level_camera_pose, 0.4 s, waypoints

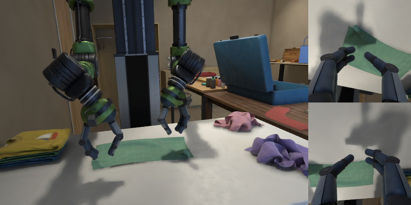R -155 256 499, -1 100 -1, -99 -1 -15, 26, tips 0 -22 145, 12 21 147, -12 21 147. L 58 256 644, 0 100 -1, -90 0 -44, 21, tips 0 20 146, 12 -19 146, -12 -19 146. Base. Camera 1149, -1 24 97, 100 4 0
R461564375499600499401499485026t500500500i500500500m500500500 L515564411500600499410500456021t500500500i500500500m500500500 B500500500

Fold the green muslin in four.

R498567393500600500401500484026 L521567430500600500415500448021t500500499
